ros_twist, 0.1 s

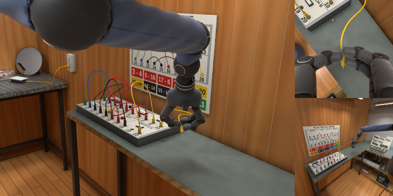R 838 -349 136, 24 35 -91, 86 -50 3, 0, tips 0 -13 159, 15 5 160, -15 13 160. Base. Camera 244 -1148 546, 47 83 -30, 87 -49 1

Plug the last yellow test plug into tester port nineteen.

twist: {linear: {x: -0.098, y: 0.125, z: 0.050}, angular: {x: 0.82, y: -0.42, z: -0.24}}
gripper: {position: 0.000}
thumb: {thumb_x: 0.000, thumb_y: 0.000, thumb_z: 0.000}
index: {index_x: 0.000, index_y: 0.000, index_z: 0.000}
middle: {middle_x: 0.000, middle_y: 0.000, middle_z: 0.000}
cmd_vel: {linear: {x: 0.000, y: 0.000}, angular: {z: 0.00}}
